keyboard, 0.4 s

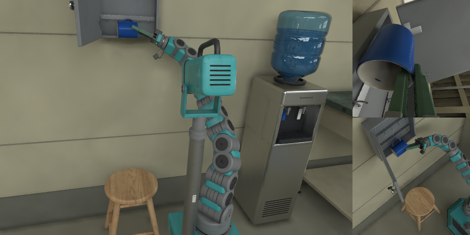R -200 104 1312, -92 -39 -10, 23 -31 -92, 7. Camera 1361, 2 39 92, 100 -5 0

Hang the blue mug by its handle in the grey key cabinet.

> f1 z27
